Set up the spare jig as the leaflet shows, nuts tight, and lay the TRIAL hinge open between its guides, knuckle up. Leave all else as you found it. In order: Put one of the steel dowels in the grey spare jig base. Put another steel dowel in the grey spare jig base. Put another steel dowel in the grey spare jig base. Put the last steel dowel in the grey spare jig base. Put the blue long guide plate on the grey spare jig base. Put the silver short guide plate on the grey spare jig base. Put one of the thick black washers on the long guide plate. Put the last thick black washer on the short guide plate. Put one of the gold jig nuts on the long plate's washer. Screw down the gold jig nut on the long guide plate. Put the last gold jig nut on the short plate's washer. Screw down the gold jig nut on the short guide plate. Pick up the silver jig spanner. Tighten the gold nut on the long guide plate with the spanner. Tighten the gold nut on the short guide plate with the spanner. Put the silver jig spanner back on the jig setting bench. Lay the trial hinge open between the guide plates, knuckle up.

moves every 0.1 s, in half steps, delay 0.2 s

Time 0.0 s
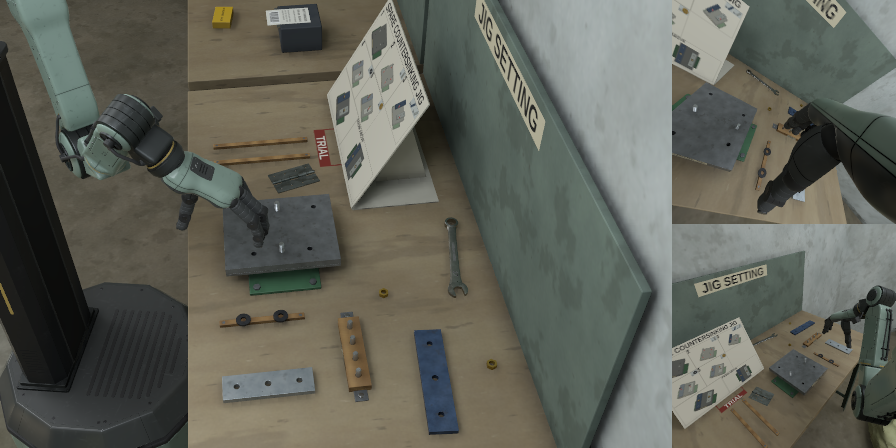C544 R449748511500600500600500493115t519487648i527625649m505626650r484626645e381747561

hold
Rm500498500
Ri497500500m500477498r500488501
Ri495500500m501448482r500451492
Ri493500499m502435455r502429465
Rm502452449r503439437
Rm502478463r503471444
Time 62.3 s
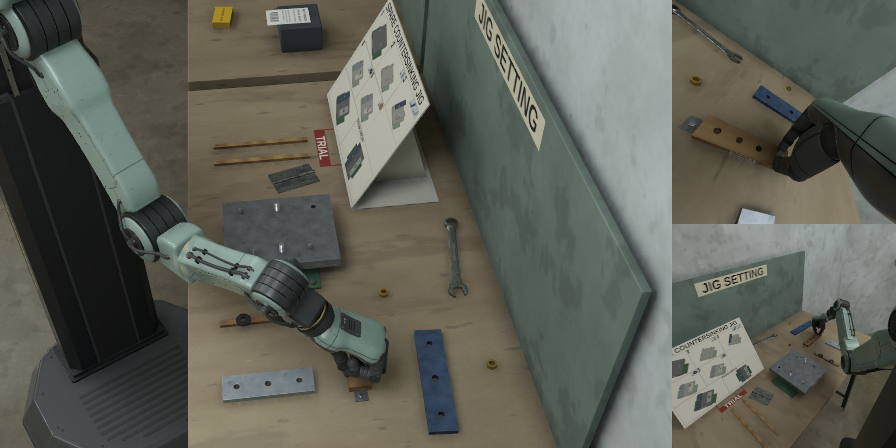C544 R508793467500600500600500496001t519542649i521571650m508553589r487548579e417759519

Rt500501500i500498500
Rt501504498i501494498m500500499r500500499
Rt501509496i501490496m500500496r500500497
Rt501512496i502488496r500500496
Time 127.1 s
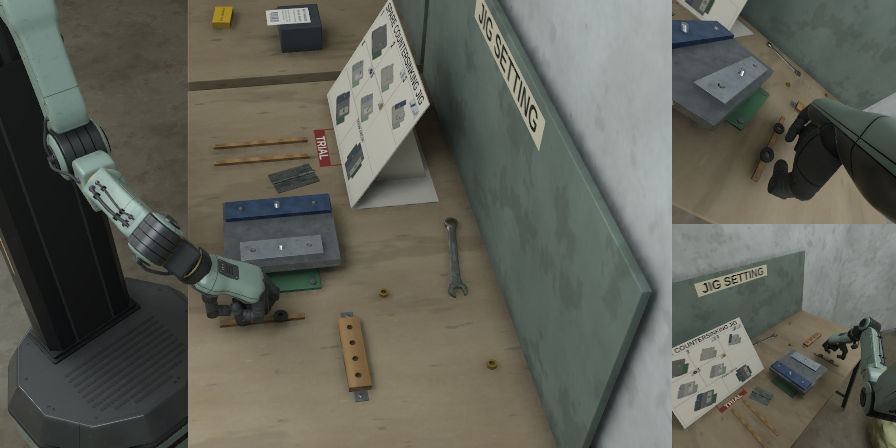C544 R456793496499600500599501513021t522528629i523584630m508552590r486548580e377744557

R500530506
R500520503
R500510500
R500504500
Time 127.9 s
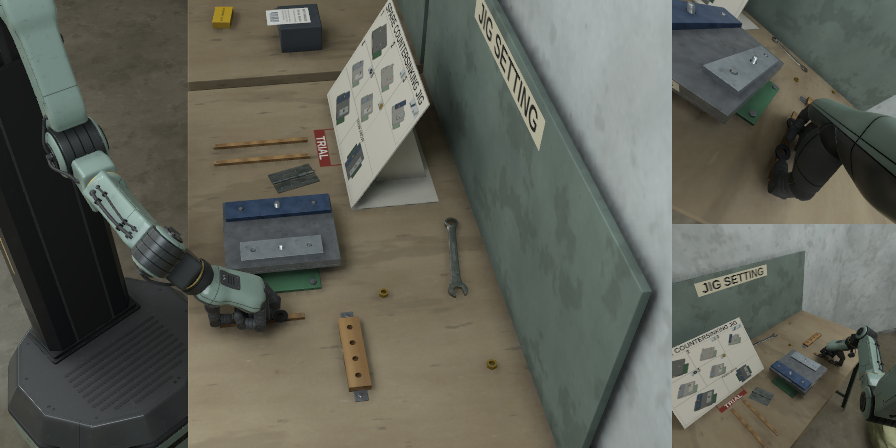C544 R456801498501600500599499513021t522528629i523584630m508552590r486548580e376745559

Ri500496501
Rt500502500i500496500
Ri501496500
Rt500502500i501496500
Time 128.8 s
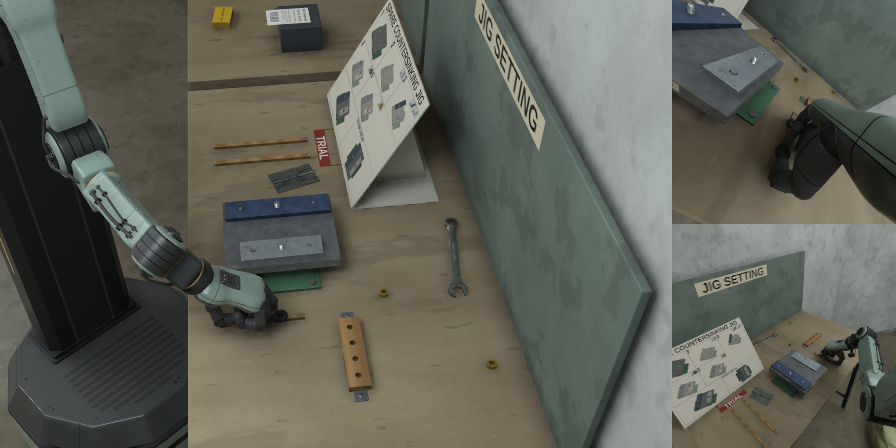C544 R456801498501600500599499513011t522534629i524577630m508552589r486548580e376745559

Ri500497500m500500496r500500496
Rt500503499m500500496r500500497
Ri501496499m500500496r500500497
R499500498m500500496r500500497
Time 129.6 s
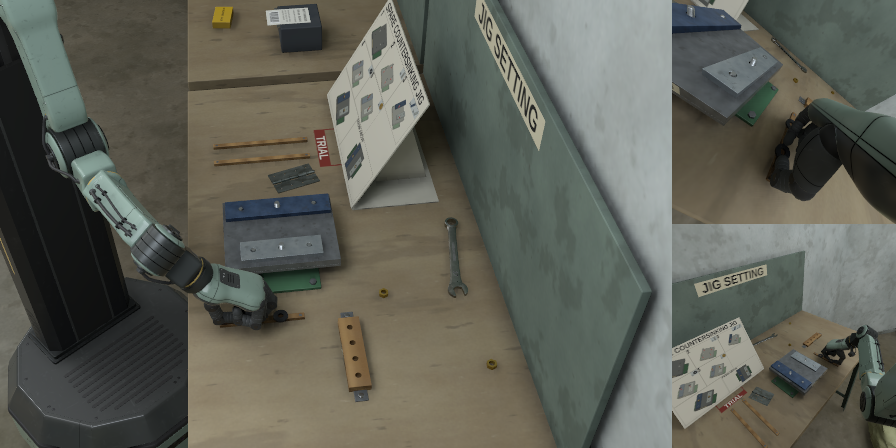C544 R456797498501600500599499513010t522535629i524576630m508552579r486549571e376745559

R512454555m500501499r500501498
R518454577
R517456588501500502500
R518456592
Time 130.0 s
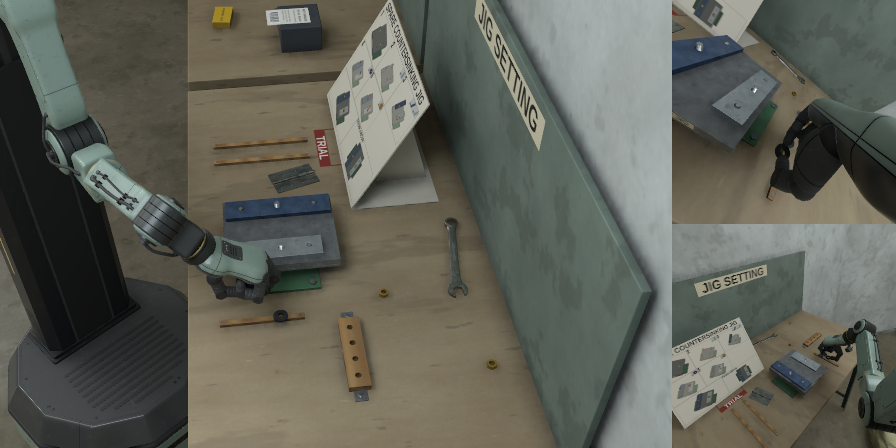C544 R458787510501600499599500513010t522535629i524576630m508553578r486550569e373746565

R519460597
R520468598
R520478601
R520484601
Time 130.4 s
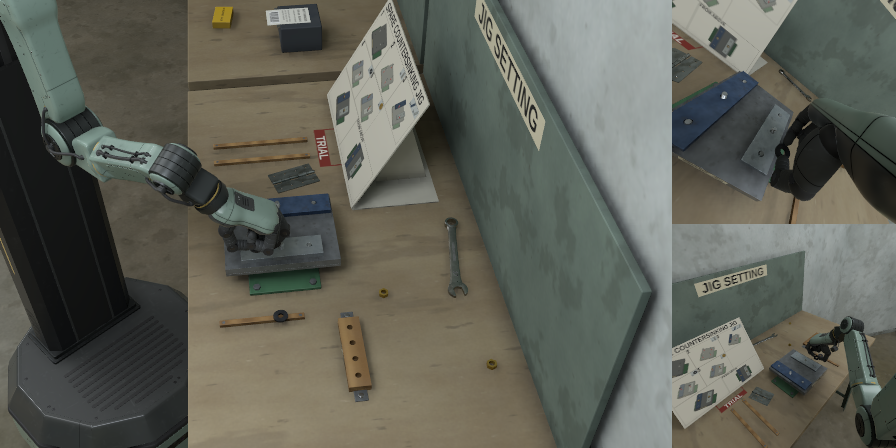C544 R462778531500600499599500513010t522535629i524576630m508553578r486550569e369748574

R520492601
R519500599
R516510584
R513520562
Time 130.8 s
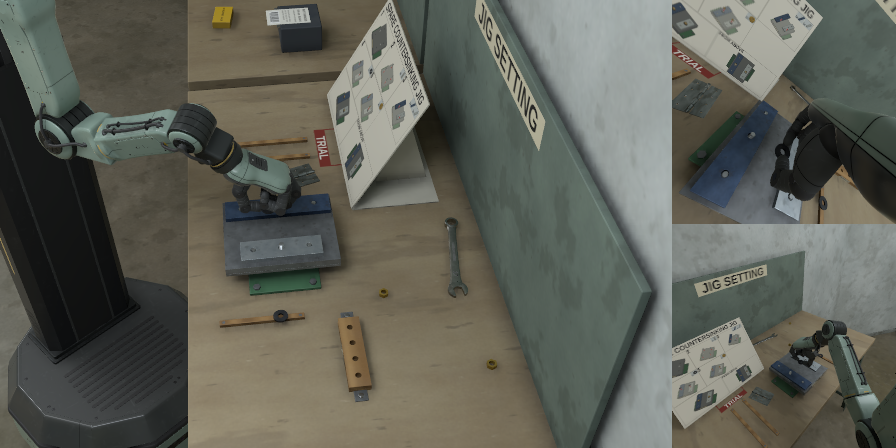C544 R466776551500600499599500513010t522535629i524576630m508553578r486550569e365749579

R508530535
R502534512
R498524501
hold
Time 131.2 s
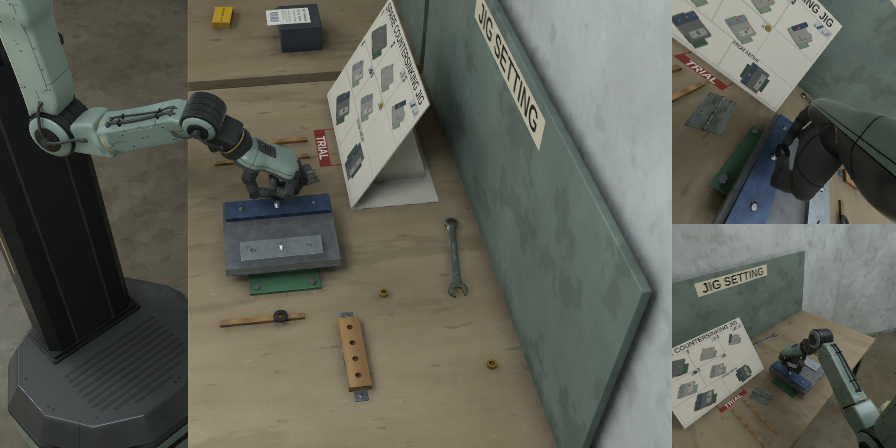C544 R468781563500600500599500513010t522535629i524576630m508553578r486550569e362749581

hold
hold
R502502499
R500506497
R500508497
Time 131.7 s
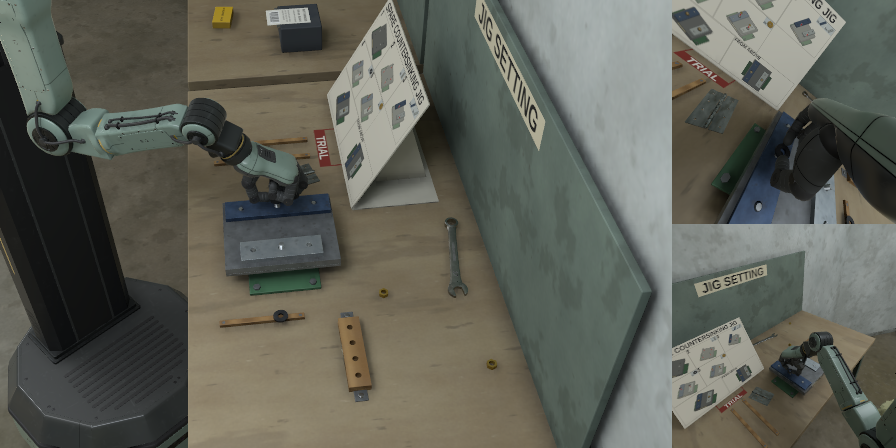C544 R468783563500600500599500513010t522535629i524576630m508553578r486550569e361749582

R500508500
R500508500
R500508500
R500508500
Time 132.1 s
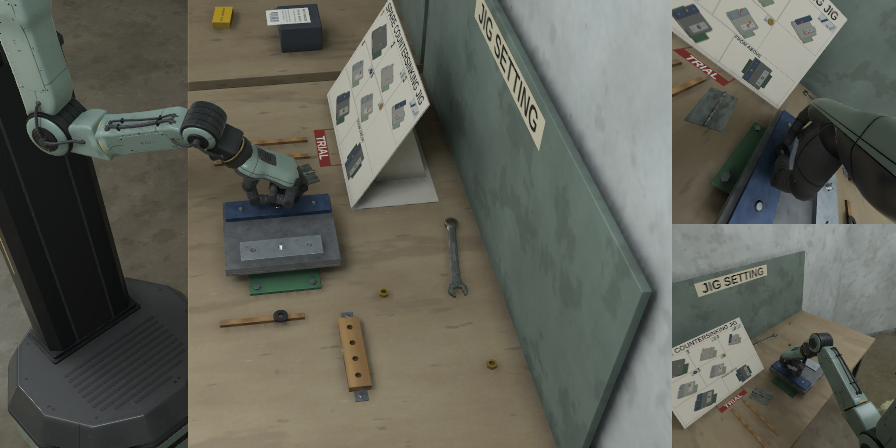C544 R468785563500600500599500513010t522535629i524576630m508553578r486550569e360749582

R500510500
R500508500
hold
hold
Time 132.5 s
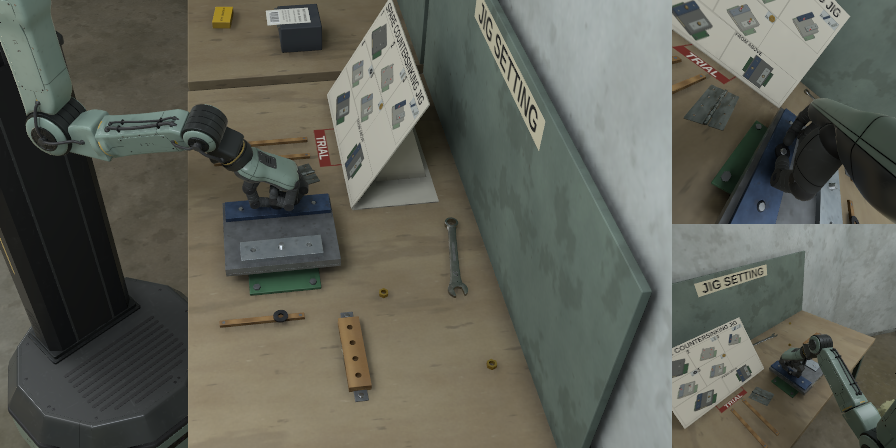C544 R468787563500600500599500513010t522535629i524576630m508553578r486550569e360749582

Rt501502499i500497499
Rt500501500i500499500
Rt500499500i500501500
hold
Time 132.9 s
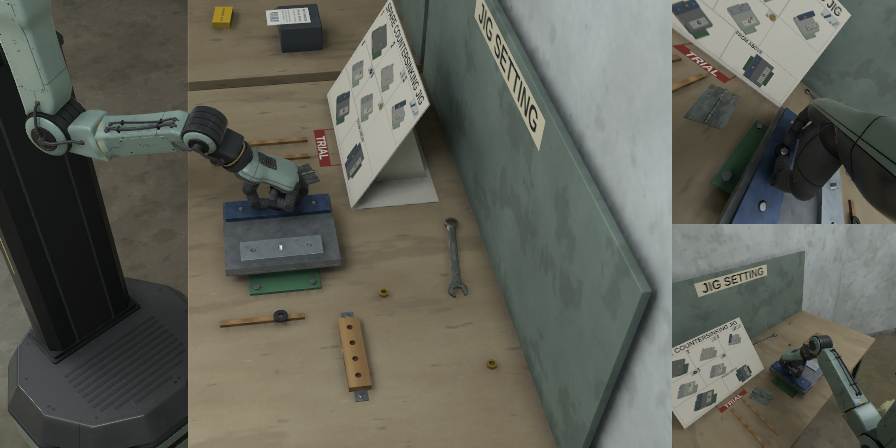C544 R468787563500600500599500513010t522535629i524576630m508553578r486550569e360749582

Rt500498500i500502500
Rt500496500i499505500m500499504r500499504
Rt500494500i499507500m500500507r500499506
Rm500499508r500499507
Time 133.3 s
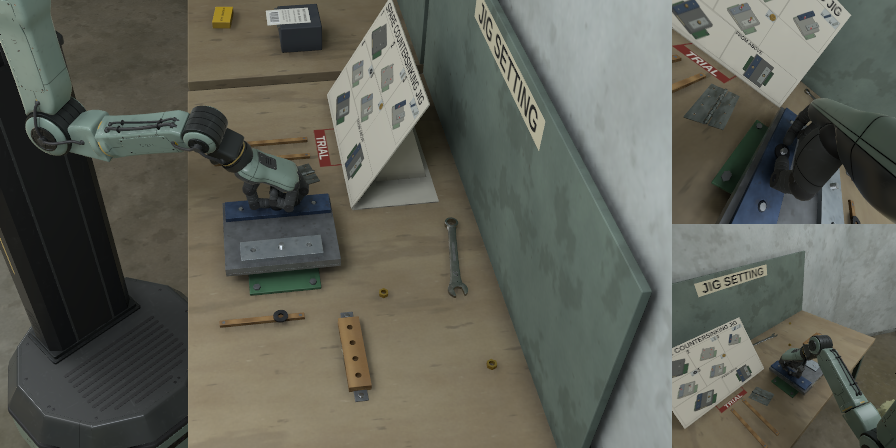C544 R468787563500600500599500513012t522534629i524577630m508553578r486550569e360749582

Rm500500507r500499506
Rr500499504
Rm500500503r500499503
hold
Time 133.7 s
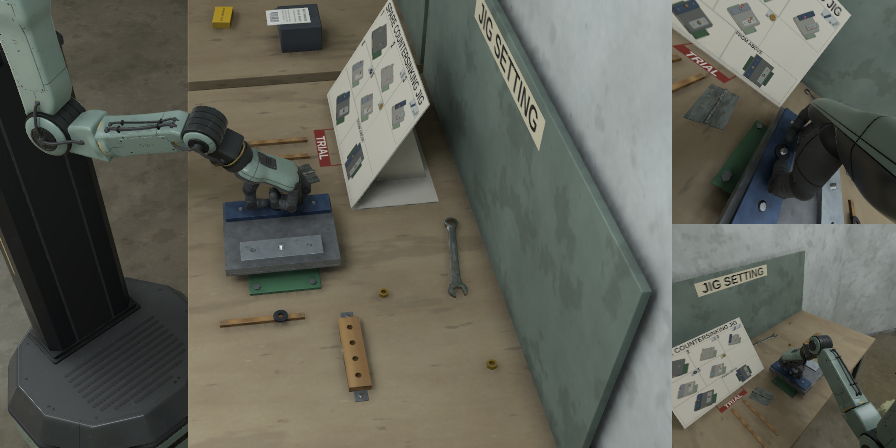C544 R468787563500600500599500513020t522528629i523584630m508552587r487549577e360749582

Rr500500501
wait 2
R499478498
R499454493
R503448469
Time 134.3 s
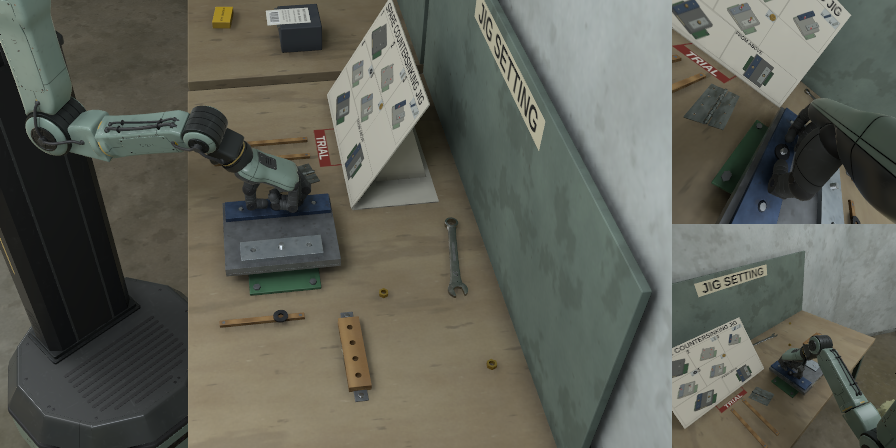C544 R468787563500600500599500513020t522528629i523584630m508552589r486548580e360749582

R505456438
R507476413
R508494401
R509504399
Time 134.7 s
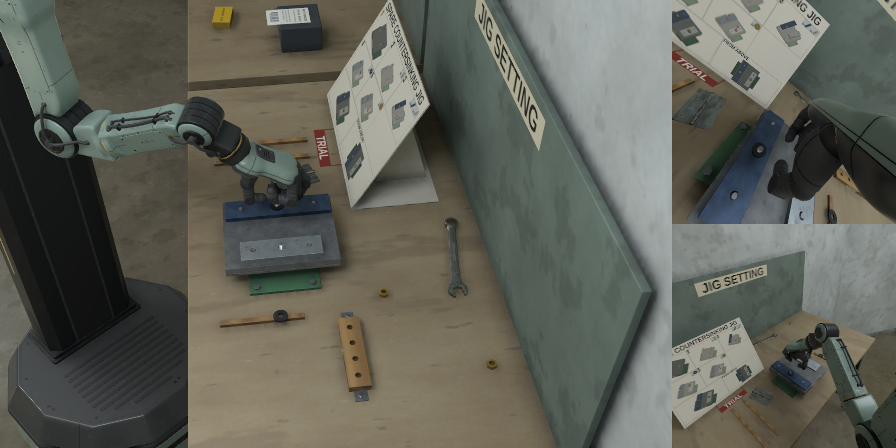C544 R469776550500600500599500513020t522528629i523584630m508552589r486548580e368748578

R509508399
R509516399
R509522399
R508526401
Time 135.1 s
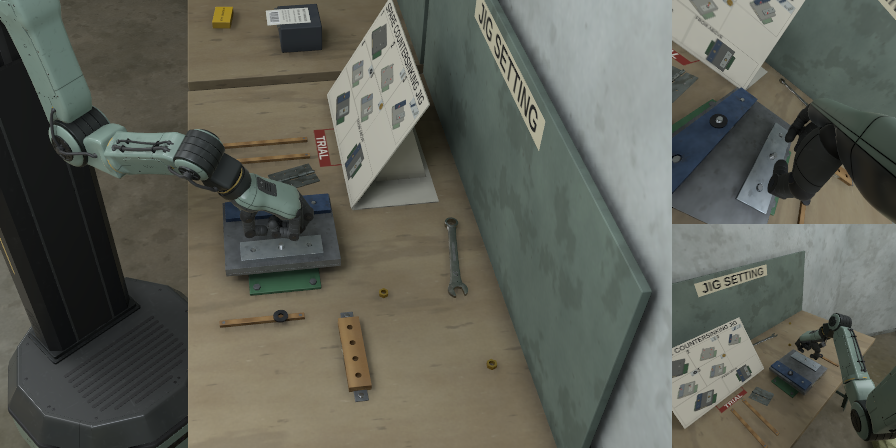C544 R471778527500600501599500513020t522528629i523584630m508552589r486548580e377746568

R508530404
R506532408
R506532417
R503532442
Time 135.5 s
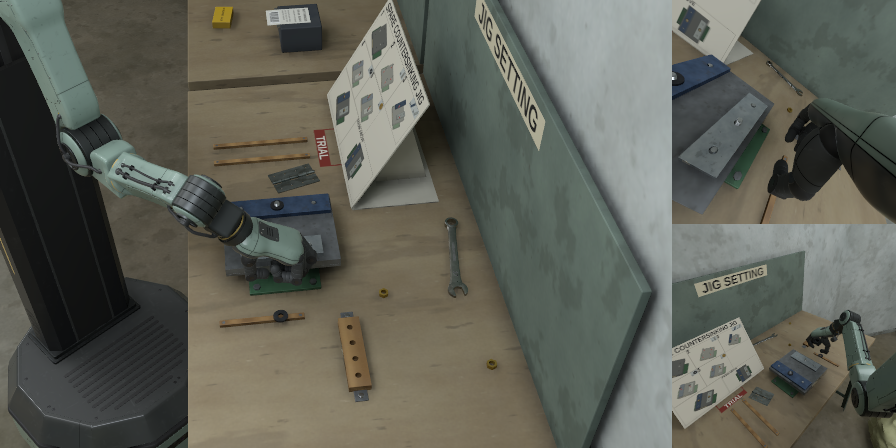C544 R473785506500600501599500513020t522528629i523584630m508552589r486548580e384742557

R503528469
R502516490
R500504500497500500500
R500500503
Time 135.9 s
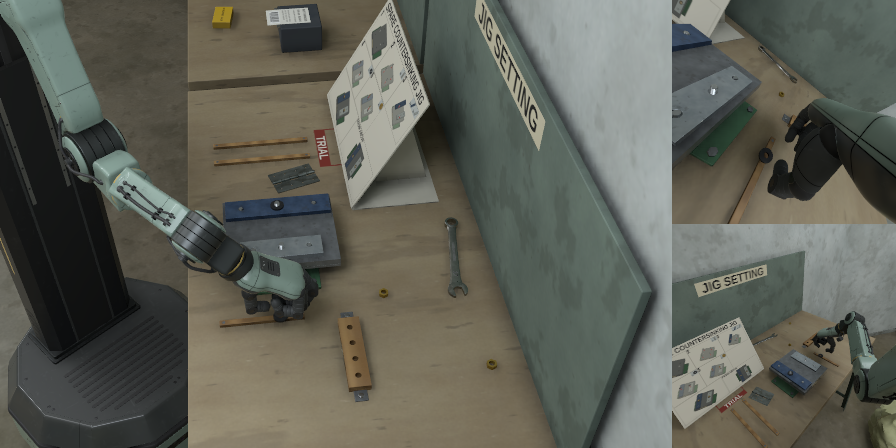C544 R473791497500600501599500513020t522528629i523584630m508552589r486548580e387740551

hold
R501502502
R498514507
R497528515
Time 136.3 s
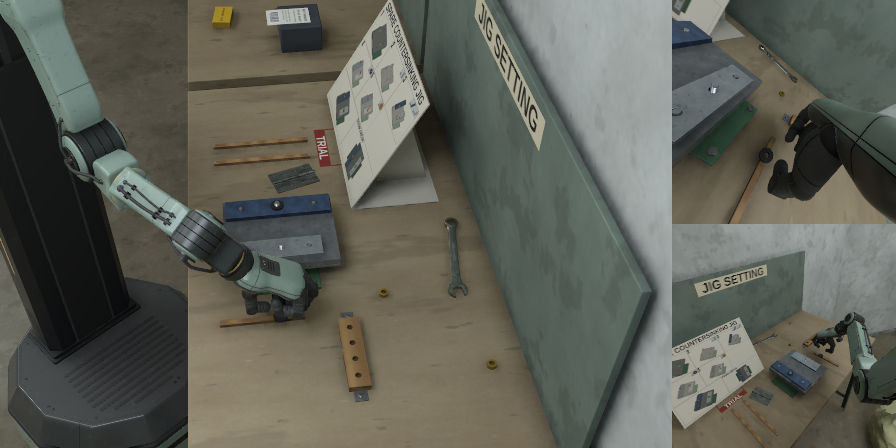C544 R473791497500600500599500513020t522528629i523584630m508552589r486548580e386740552

R497536515
R499536511
R500530506
R498522501
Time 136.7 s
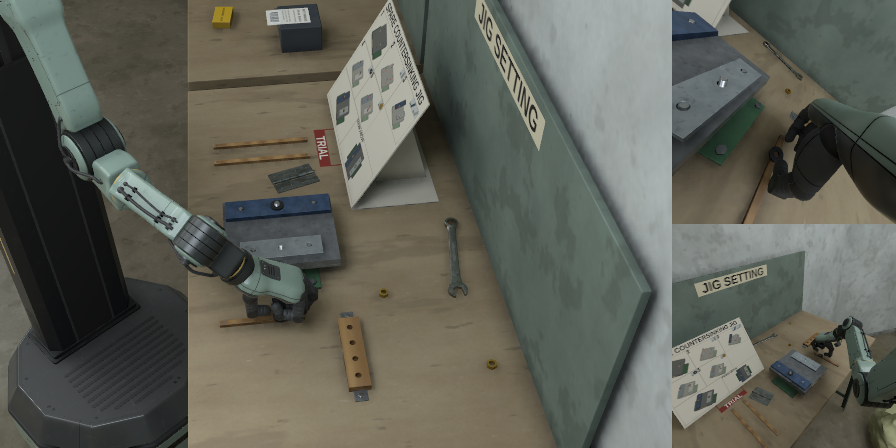C544 R473798500500600500599500513020t522528629i523584630m508552589r486548580e385741554

R498510501
hold
hold
Rt500502500i500499501
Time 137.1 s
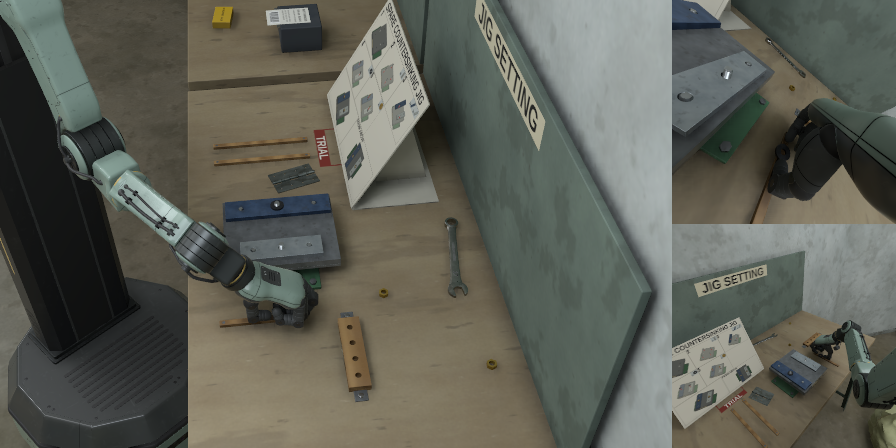C544 R473801500500600500599500513020t522528629i523584630m508552589r486548580e385741554

Rt500505500i500496501
hold
Ri500495500
Rt500502500i501495500
hold
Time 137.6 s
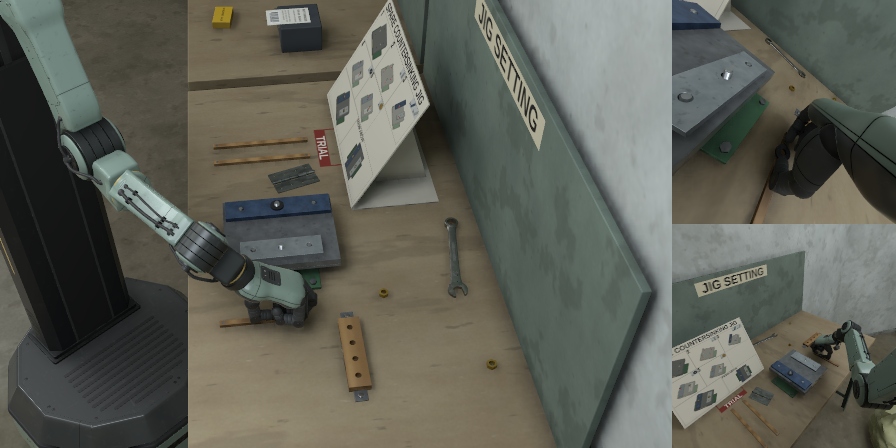C544 R473801500500600500599500513014t522533629i523580630m508552589r486548580e385741554

Rt500502500i501496501
Rt500503500i500496501
Rt500499500i500499500
Rt500501499i500498499m500500497r500501497
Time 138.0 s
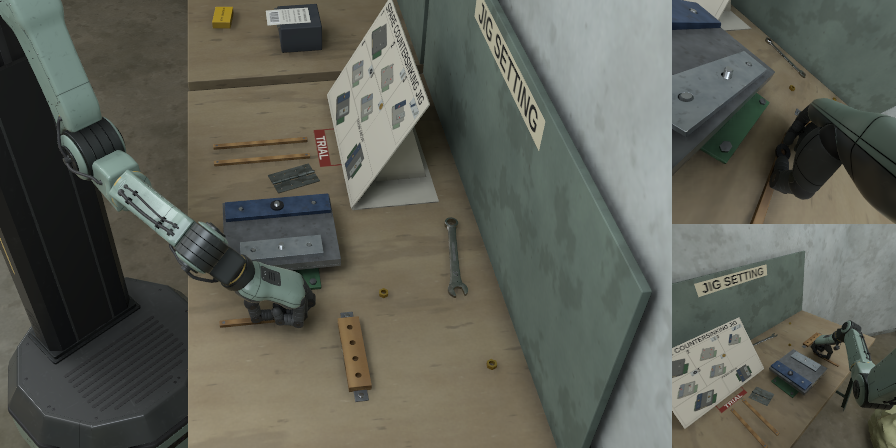C544 R473801500500600500599500513010t522534629i524576631m508552589r486548580e385741554

Rm500499496r500500496
Rt500504499i500497499
Rm500500496r500500497
R500504500m500500496r500500497
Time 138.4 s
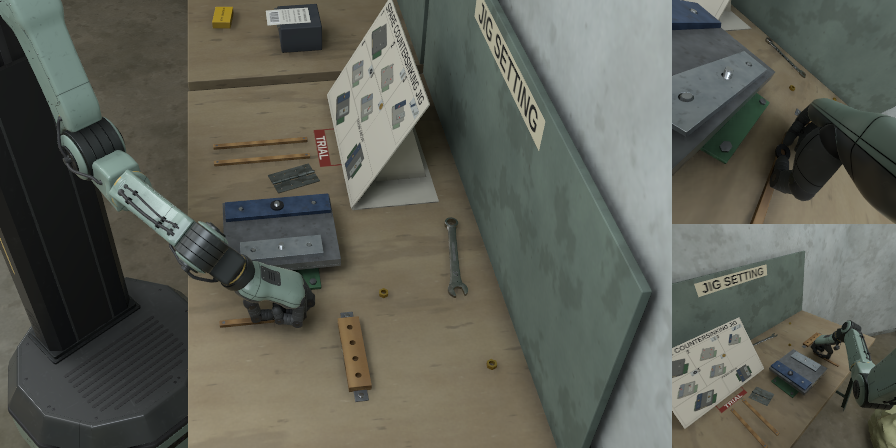C544 R473801500500600500599500513010t522534628i524576630m508552586r486549577e385741554

Rm500500496r500500497
R500502500i501496499m500500496r500501497
R500486500
R500470500m500501498r500501497
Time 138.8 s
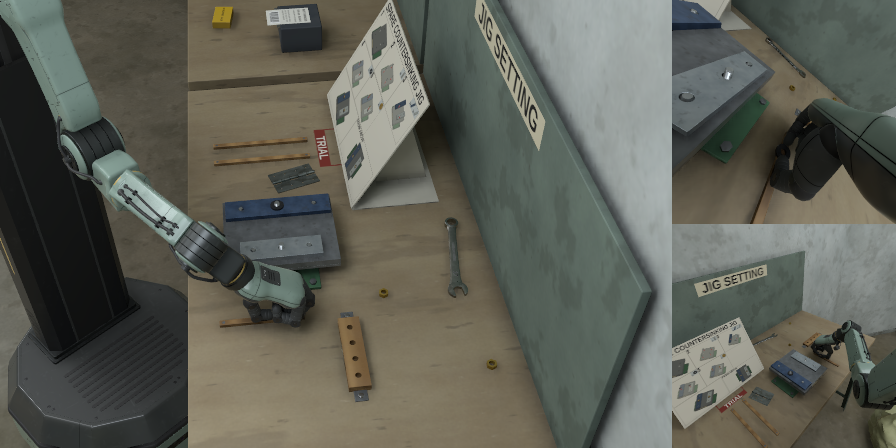C544 R473801500500600500599500513010t522535629i524576630m508551581r486549573e385741554

R500460500
R500456500m500502498r500501498
R500456500
R501458502
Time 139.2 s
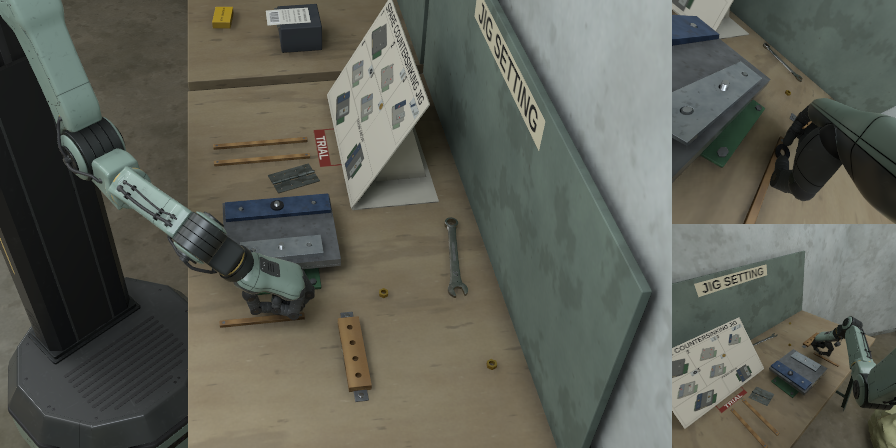C544 R473794501500600500599500513010t522535629i524575630m508552579r486550570e385742554

R501460507
R499462517
R498470538
R499476561
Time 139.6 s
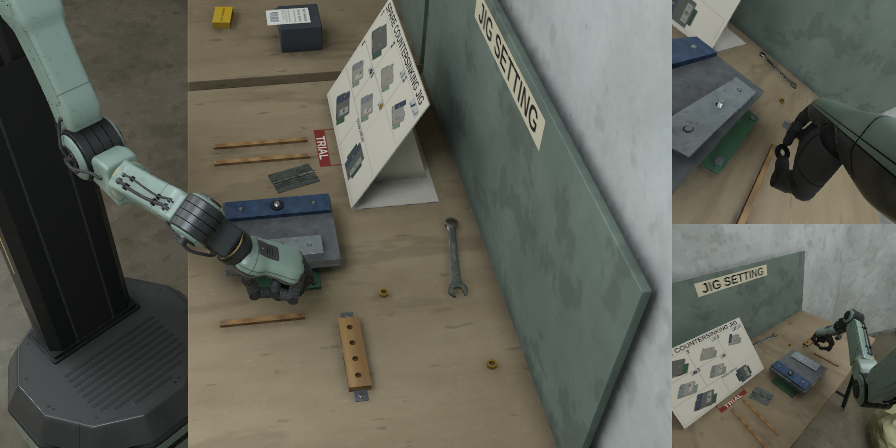C544 R473784502500600500599500513011t522535629i524575631m508554578r486551569e385742555

R499488582
R499498595
R499500595
R498502588
